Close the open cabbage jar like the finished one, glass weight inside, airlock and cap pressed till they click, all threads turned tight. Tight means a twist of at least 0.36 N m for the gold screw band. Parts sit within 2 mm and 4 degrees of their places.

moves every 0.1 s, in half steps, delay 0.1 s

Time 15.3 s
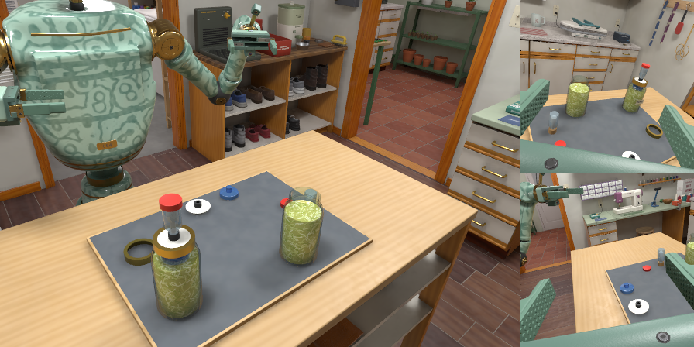C531 R398577448589507544545490411110e307626451 L499563525514507401401499486110e465623604

hold
B503505495
B509516482
R504500500 B515528468
B518533462
B516528468
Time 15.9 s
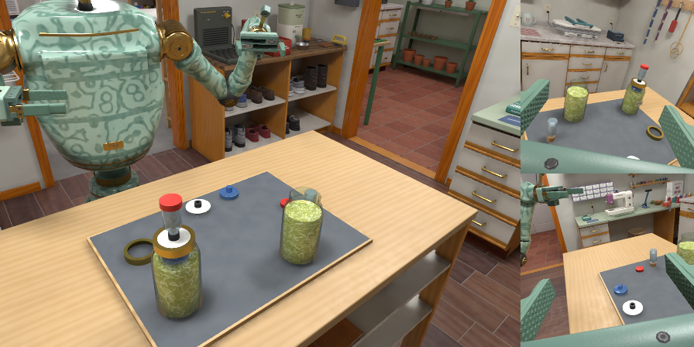C531 R400577446592507538539490408110e309626455 L507563517507507400400499493110e475623599

B509516482
hold
L490494503
hold
hold
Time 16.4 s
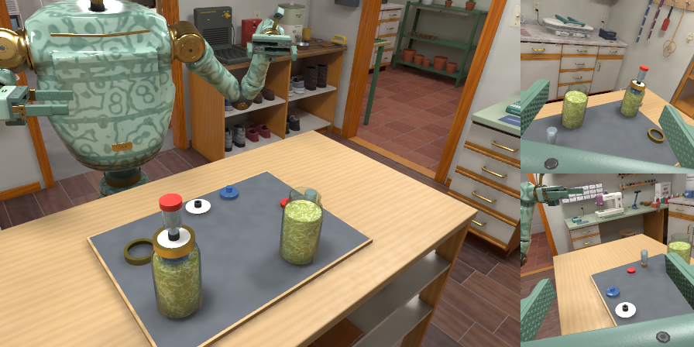C531 R402577445594507534534490407110e313626459 L511563511502507400400499498110e487623593

hold
hold
L500514498506500500500
L506536492512502501500
L513564485520504499500
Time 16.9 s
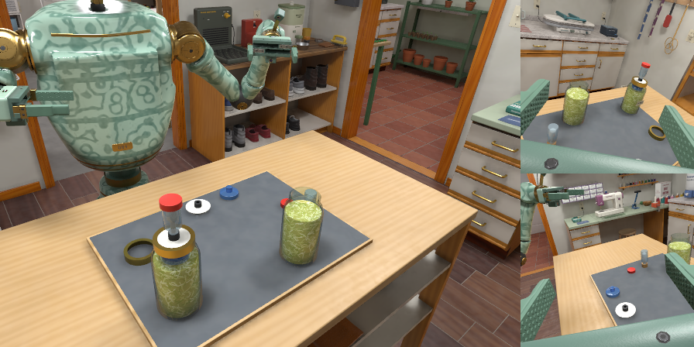C531 R402577445594507534534490407110e313626459 L512566510502510401400498498110e487623594

L515588477530506498460
L514602471536506498460
L512604467536506498460
L506604462538506498472
L499600456538506498500
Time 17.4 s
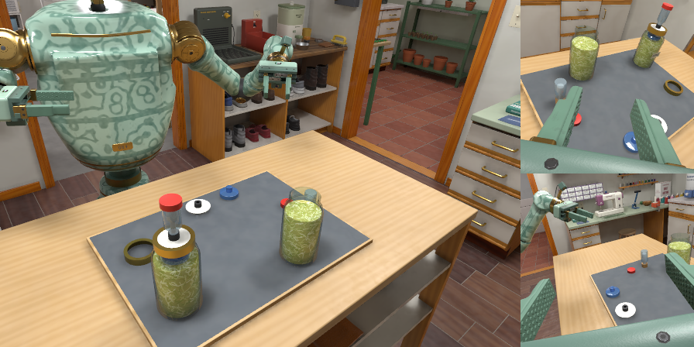C531 R403577445594507534534490407110e313626459 L516592502497538408400499503042e487618600

L485592449538506498500
L471586444538506496500
L453574445536506496500e564450462
L435564450536506496500e569442450
L424558461536506494500e568438442
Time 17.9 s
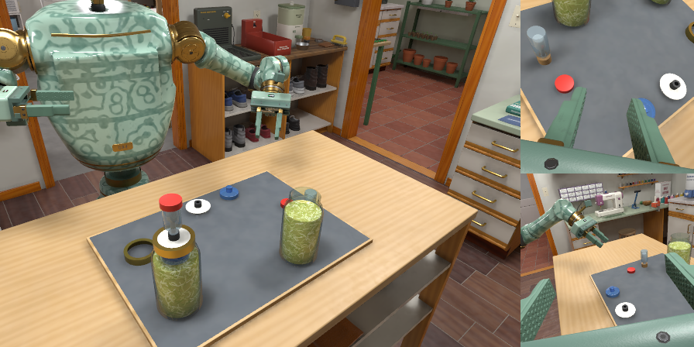C531 R403577445594507534534490407110e313626459 L509616488493568427400499509042e501606596

L419556475534508494500e552460429
L418558491534508496500e535484426
L424558501532506496500e519508427
L443546507524504495500
L464530506516504497500
